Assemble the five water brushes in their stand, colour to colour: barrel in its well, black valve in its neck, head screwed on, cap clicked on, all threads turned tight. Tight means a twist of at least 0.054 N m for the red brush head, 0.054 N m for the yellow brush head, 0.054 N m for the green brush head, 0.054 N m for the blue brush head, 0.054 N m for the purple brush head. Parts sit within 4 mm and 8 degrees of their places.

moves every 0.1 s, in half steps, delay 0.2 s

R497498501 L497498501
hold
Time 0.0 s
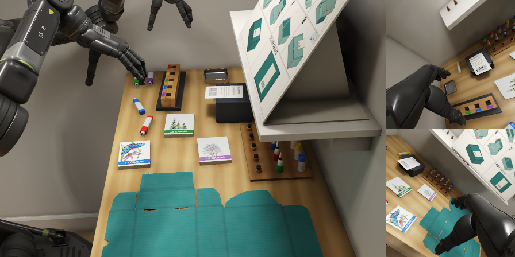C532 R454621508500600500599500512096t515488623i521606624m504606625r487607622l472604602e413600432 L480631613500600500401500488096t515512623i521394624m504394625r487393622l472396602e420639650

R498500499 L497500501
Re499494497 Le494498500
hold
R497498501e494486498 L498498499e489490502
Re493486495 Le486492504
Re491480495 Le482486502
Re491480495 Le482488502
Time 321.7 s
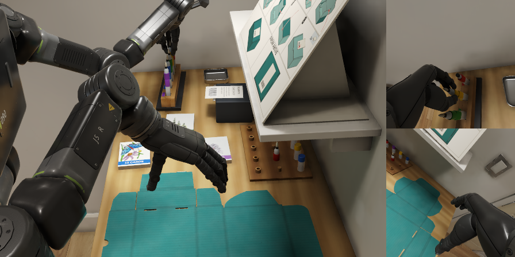C532 R494631424500600500600500509096t515488623i521606624m504606625r487607622l472604602e449593345 L478663640500600500553500415010t515466624i523441625m506440625r490460565l479461558e438640564

Lr500500497l501500498
L499498496r500500497l500500498
Lr500500497l500500498
hold
Lt501490497i499505498m501505498r500499497l500499498
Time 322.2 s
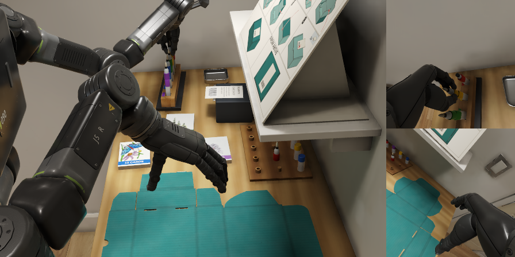C532 R494631424500600500600500509096t515488623i521606624m504606625r487607622l472604602e449593345 L478663640500600500553500415008t515465624i524442625m505441625r490460560l479461554e438640564

L498496499500504500500
L498496499500528500500
L498496499500558500500r499499499l500499499
L496498499500584500500
L496498499500600500500
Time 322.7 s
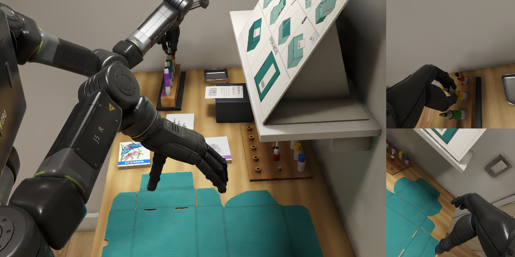C532 R494631424500600500600500509096t515488623i521606624m504606625r487607622l472604602e449593345 L478663640500600500546500411009t515465624i524442625m506441625r491459557l479460552e437642564

L496498499500606500500t501488496i499506498m499506497r500498499l500499499
L498498499500606500500t501486496i499507498m499507497
L498498501500606500500t501484494i498508497m499508496
L498498501499606498500t501484494i498509497
L498498501499606498500
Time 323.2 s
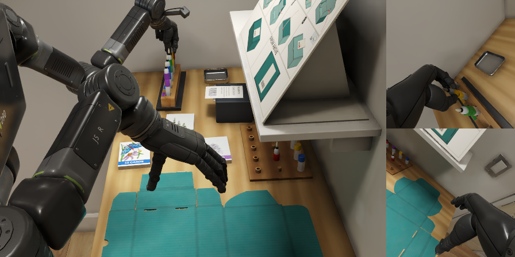C532 R494630424500600500600500509096t515488623i521606624m504606625r487607622l472604602e449593345 L477663639499600500463500407009t516465624i524441625m506441625r490457556l478458551e421651567

L498496501499606498500
L498496501499608498500
L500496500498606499500t500488496i499507498m500506497
L500496500498592501500t500496499i500502499m500502499
L498496501500574500500t500501500i500499500m500499500
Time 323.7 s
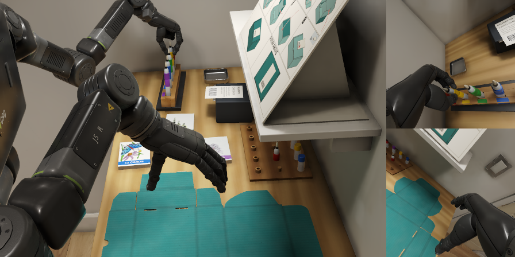C532 R494630424500600500600500509096t515488623i521606624m504606625r487607622l472604602e449593345 L477663640500600501403500477008t516464624i524441625m505441624r490457556l478458551e411644580

L498498499499530498500t500501500i500499500m500498500
L498498499499486498500t500501500i500498500m500498500
L498498499500454500500t500502500i500498500m500497500
L498496499500436500500t500505500i499495500m500495500r500501501l500501501
L499498496500418500500t499505500r500501502e489564455
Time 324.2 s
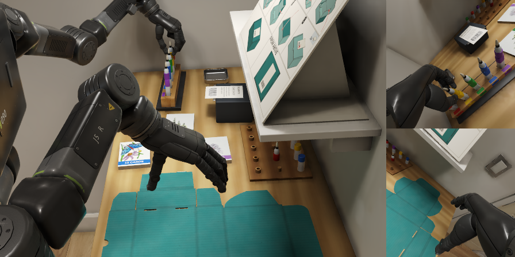C532 R494631424500600500600500509096t515488623i521606624m504606625r487607622l472604602e449593345 L477663640500600500402500520012t516467624i524439625m505439625r490457556l478458551e413633587

L499498496500406500500t499504500i500496500m501497500r500502506l501502505
L501498496500400500500r500501504l501501504
L501498498500400500500t500502500r500502504l501501506
L501498498500400500500m500499500r500502503
L501496498501400502500r500501503l500501504
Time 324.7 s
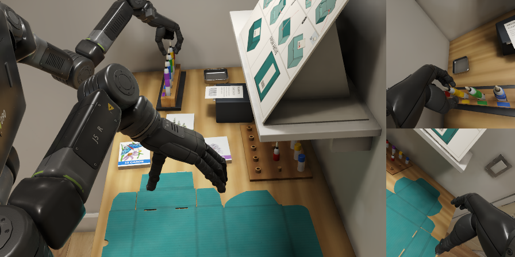C532 R494630424500600500600500509096t515488623i521606624m504606625r487607622l472604602e449593345 L477663640500600500414500450023t515472624i524434625m506434625r490459561l478460555e411648576

L501498498501400502500l500500502
L504496499501400502500r500500502
L504498499501398502500r500500502
L501496498501400502500t500498500i500502500m500501500r500499502
L501498498501412502500t500496500i500504500m500504500r500499501
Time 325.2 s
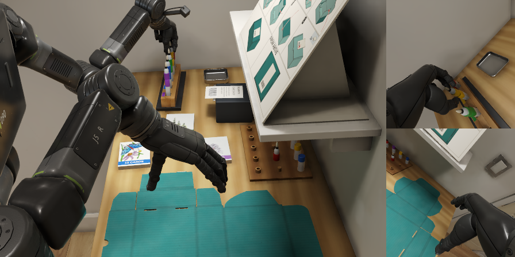C532 R494630424500600500600500509096t515488623i521606624m504606625r487607622l472604602e449593345 L477663640501600499485500401025t515473624i524433625m506433625r490461564l478461559e422650567

L500496500501428502500i500504500
L499496498501458502500t500497500i500505500m500504500
L499496498500484500500t500497500i500505500m500504500
L498498499500498500500
Lt500497500m500503500
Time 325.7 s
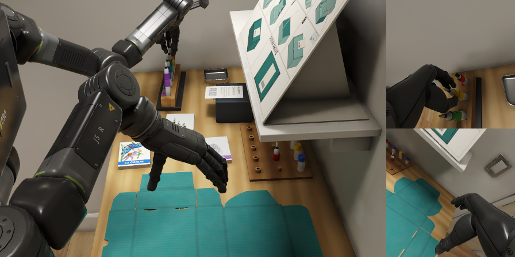C532 R494631424500600500600500509096t515488623i521606624m504606625r487607622l472604602e449593345 L477663640500600500552500415017t515469624i524438625m506437625r490460566l479461560e437640565

Lt500501500m500499500
Lt500495499i499503499m500501500r500500499l500500499
L499498498500522500500t500493498i499504499m500502499r500500497l501500497
L499498498500550500500
L498498499500578500500t501492498i499506499m500504499r500500497
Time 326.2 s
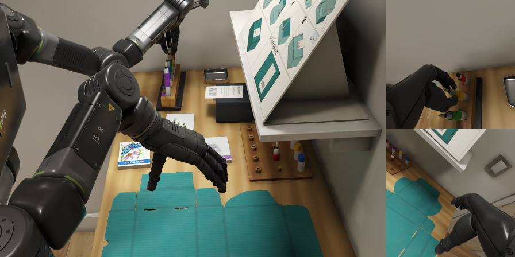C532 R494631424500600500600500509096t515488623i521606624m504606625r487607622l472604602e449593345 L477663640500600500553500415013t515468624i524441625m506440625r490460566l478461559e437640565

L496498499500596500500t501490497i499507498m500504498r500500497l500500498
L496498499500604500500t501488496i499507497m500505498r500500497l500500498
L496498499499606498500t501487496i499508497m500505498r500500497l500500498
L496496499499606498500t501485495i498508497m500506498r500500497l501499498
L496496501500606500500t501484494i498509496m500507497l500499498
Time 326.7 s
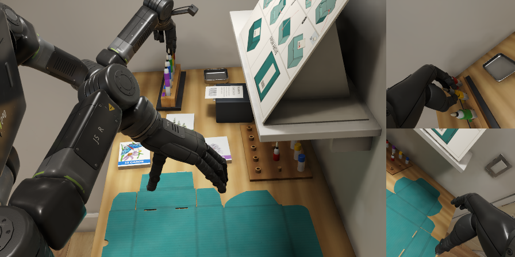C532 R494631424500600500600500509096t515488623i521606624m504606625r487607622l472604602e449593345 L477663640499600500487500401009t516466624i524442625m506442624r490460561l479460555e424650566

L498498501500606500500i498509497r500499498l500499498
L498498501499608498500r500499498l500499498
L498496501498608499500t501485495
L498496501498606499500t501487496m500506497
L498496501499596498500t500494498i499504499m500503499
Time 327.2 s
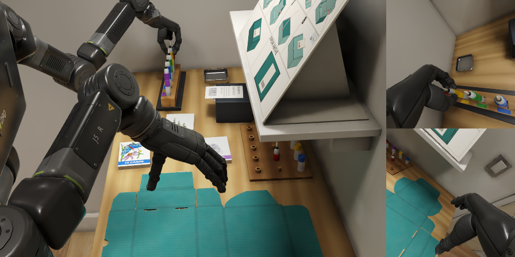C532 R494630424500600500600500509096t515488623i521606624m504606625r487607622l472604602e449593345 L477663640499600501411500454008t516465623i524442625m506441625r491459558l479459552e411647577

L498496499499584498500t500500499i500499500m500499500r500500501l500500501
L499496498t500501500
L499496498498498501500t500501500i500498500m500498500
L499498496500460500500t500502500i500498500m500498500
L499498496500440500500t500503500i500496500m500496500e484558467
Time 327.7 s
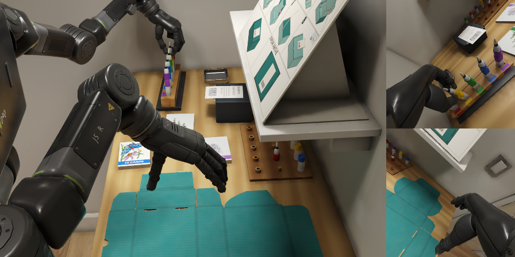C532 R494630425500600500600500509096t515488623i521606624m504606625r487607622l472604602e449593345 L477663640500600500404500526011t516467623i524440626m506440625r491459558l478459552e413631588

L499498496500424500500t500505500i500493499m500494500r500500502l500502502
L499498496500410500500i499495500r500502503l500502504
L501498496500404500500t499503501r500501505l500500503
L501496498500400500500l500500503e519542451
L501496498500398500500r499499503l500500503
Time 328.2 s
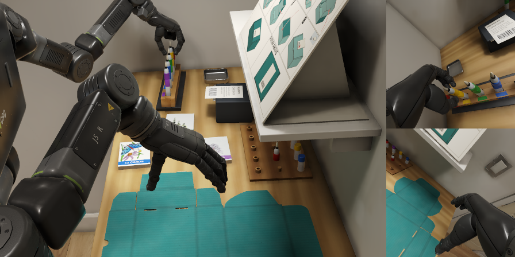C532 R494630424500600500600500509096t515488623i521606624m504606625r487607622l472604602e449593345 L477663640500600500407500463023t516472624i524433625m506434625r491460560l478461555e410647578

L503496497500400500500r499499503l500500502
L503498497501402502500r500500502l500500502
L503498497501400502500r500500502
L501498498501400502500
L502498499500400500500t500498500i500502500l501501501
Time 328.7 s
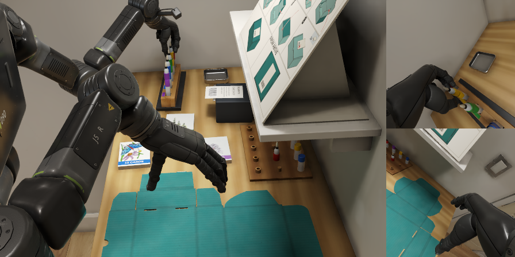C532 R494630424500600500600500509096t515488623i521606624m504606625r487607622l472604602e449593345 L477663640500600500463500407025t515473625i523433626m506433625r490460565l478460559e418651569

L502496499501408502500t500494500i500506500m500504501
L501496498501420502500
L499496498501446502500t500495500i500506500m500505500
Lt500496500m500506500
Lt501494498i500504499m500504499r500500499l500500499
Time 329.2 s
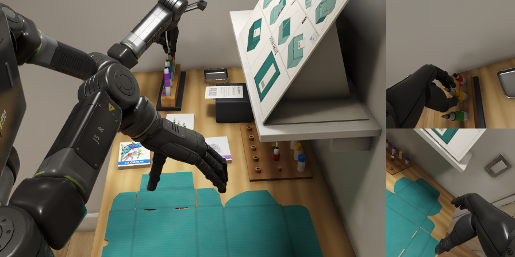C532 R494631424500600500600500509096t515488623i521606624m504606625r487607622l472604602e449593345 L477663640500600500544500410017t515469625i524438626m506436626r490460566l479461560e435642565

L498498499500500500500t501488496i499506498m500505498r500500497l500500497
Lt501491497i499505498m500503498l501500497
Lt501491497r500500497
L499496498500510500500t501490497i499506498m500504498r500500497l501499497
L499498498500536500500t501489497
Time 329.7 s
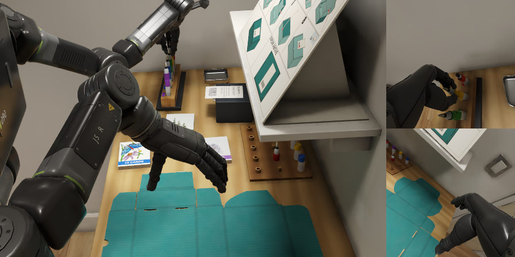C532 R494631424500600500600500509096t515488623i521606624m504606625r487607622l472604602e449593345 L477663640500600501553501415009t515465624i524441625m506440625r490460564l479461558e437640565

L498498499499564498500t501488496i499507497m499505497r500500497l500500498
L496498499498588501500r500500497l500500498
L496498499500600500500l500500498
L496496499500606500500t501486495i498508498m500505498r500499497l500499498
L496496499500606500500t501484494i498509497m500506498l500499498e428514533
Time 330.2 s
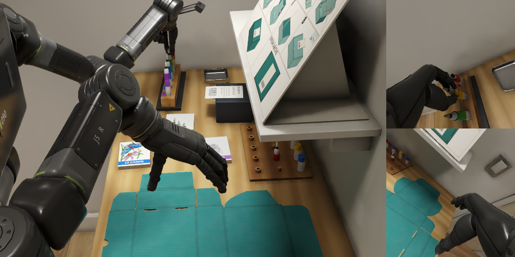C532 R494631424500600500600500509096t515488623i521606624m504606625r487607622l472604602e449593345 L478664640500600500515500401009t515465624i524441625m506441624r490460560l479460554e429647565

L498496501499606498500
L498498501499606498500r500499499l500499499
L498498501499608498500m500507497
L498496501500606500500
L498496501498606501500r499498499
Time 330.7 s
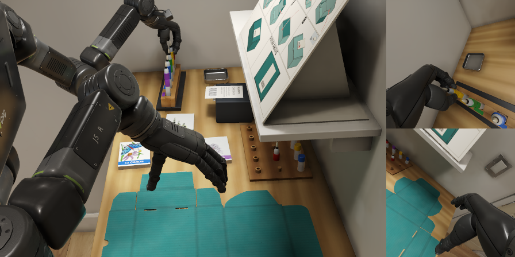C532 R494630424500600500600500509096t515488623i521606624m504606625r487607622l472604602e449593345 L477664640499600500422500438008t515464624i524441625m506440624r490459557l478459551e411648576

L498496501498602499500t500490497i499506498m500504498r500499500
L498496501498590499500t500498500i500501500m500501500r500501500
L500496500499568498500t500501500i500499500m500499500
L499496498499522498500t500501500i500498500m500498500r500501500
L499498496500478500500t500501500i500498500m500498500
